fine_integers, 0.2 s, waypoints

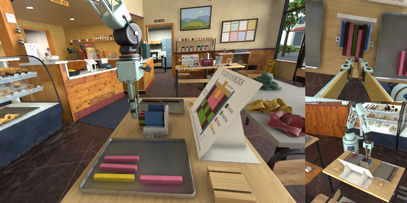R 675 266 87, 0 0 -100, -56 -83 0, 12. Base. Camera 489 -356 367, 38 86 -33, 90 -42 -5
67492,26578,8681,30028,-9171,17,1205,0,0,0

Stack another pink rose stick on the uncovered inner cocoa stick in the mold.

67488,26612,8593,30021,-9170,21,2718,7,10,-1
